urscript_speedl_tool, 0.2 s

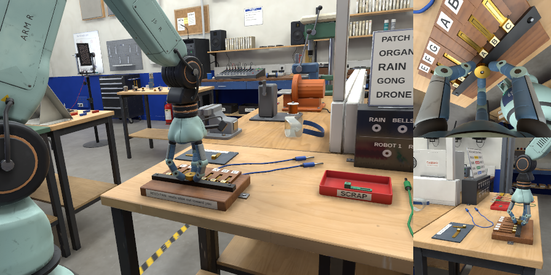R -57 279 717, 1 100 0, -30 0 -95, 28, tips 0 -22 146, 18 12 147, -20 10 147. Base. Camera 332, -2 25 97, 100 6 0

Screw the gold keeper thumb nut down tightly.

speedl(in_tool([0.000, 0.000, 0.000, 0.01, -0.01, -2.13]), a=5)
rq_move(197)
set_thumb([0.000, -0.007, 0.000])
set_index([0.006, 0.004, 0.001])
set_middle([0.000, 0.000, 0.000])
set_base([0.000, 0.000, 0.00])
